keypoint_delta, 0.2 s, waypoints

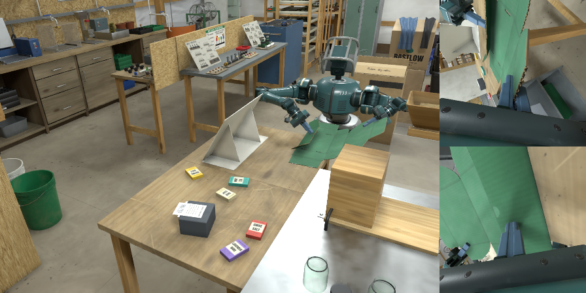R 486 854 1792, 59 66 -47, -53 75 39, 0. L 770 802 1727, -84 52 -16, 55 80 -24, 3. Base. Camera 1696, -2 46 89, 100 4 0

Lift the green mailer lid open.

R501506500503498499498505503 L443439528541536482539551483 B500500500
